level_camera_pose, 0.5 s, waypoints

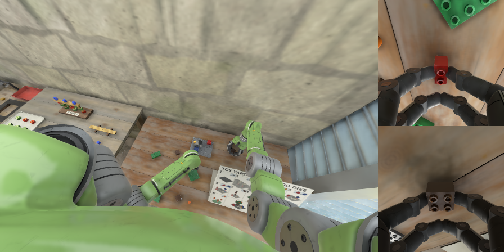R 306 858 323, -25 94 -22, 66 0 -75, 25, tips 18 -20 146, 18 21 146, -18 6 141, -18 -4 140. L -69 858 215, -33 94 9, -26 0 -96, 9, tips 18 12 145, 18 -13 146, -18 -5 143, -18 5 143. Base. Camera 894, 0 85 53, 100 0 0
R576715331475594478566500425025t500500500i500500500m500500500r500500500 L483715304467594509474500404009t500500500i500500500m500500500r500500500 B500500500

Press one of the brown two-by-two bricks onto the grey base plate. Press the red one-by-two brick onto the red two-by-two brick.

R576692330497600498577501437010t500528487i500462480m500480488r500519489 L501705320478596517435499424000t500476487i500536477m500528482r500472482
